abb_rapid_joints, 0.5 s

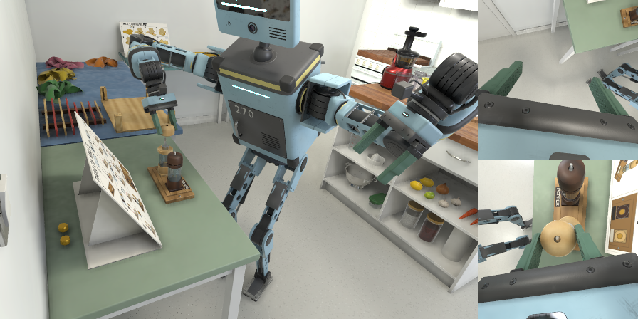R joints 137 63 -106 128 -72 58 -20, 413 -174 188, 8 48 -87, 99 -17 0, 52. L joints 117 67 -40 69 96 -115 -40, 497 527 390, 33 -39 -86, -76 -65 0, 110. Torso joints 404. Base. Camera 1127 622 678, -73 -48 -49, -60 80 11
T_ROB_R: MoveAbsJ [136.6,62.9,-105.9,128.1,-72.2,58.4,-19.7], vmax, fine, tool0;
T_ROB_R: g_MoveTo 51.8;
T_ROB_L: MoveAbsJ [116.6,67.2,-40.0,69.4,95.5,-115.1,-40.3], vmax, fine, tool0;
T_ROB_L: g_MoveTo 110.0;
Set_torso [404.0];
Set_base [0.0,0.0,0.0];

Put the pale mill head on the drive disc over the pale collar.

T_ROB_R: MoveAbsJ [133.8,59.5,-106.0,124.7,-74.0,56.4,-20.0], vmax, fine, tool0;
T_ROB_R: g_MoveTo 41.9;
